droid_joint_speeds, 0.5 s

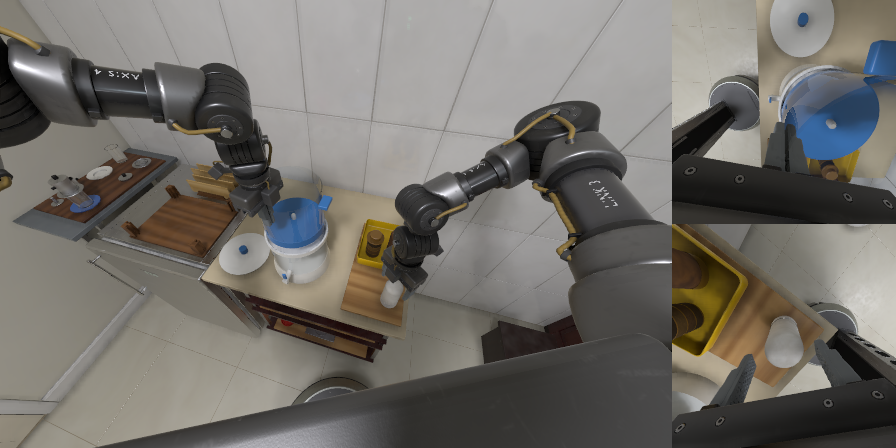R joints 93 31 -124 127 -62 -17 -112, 380 -227 128, 0 0 -100, -92 -40 0, 76. L joints 113 10 -113 98 -68 20 50, 520 89 306, 0 -1 -100, 80 -60 0, 2. Torso joints 915. Base. Head -10 50. Camera 126 -13 731, 63 -11 -77, -17 -99 0

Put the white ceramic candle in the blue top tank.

[-0.20, -0.01, -0.03, -0.17, 0.08, -0.13, -0.15, 0.31, -0.09, 0.00, -0.03, 0.00, 0.03, -0.10, 0.01, 1.00, 0.000, 0.000, 0.000, 0.000, 0.00, 0.00]
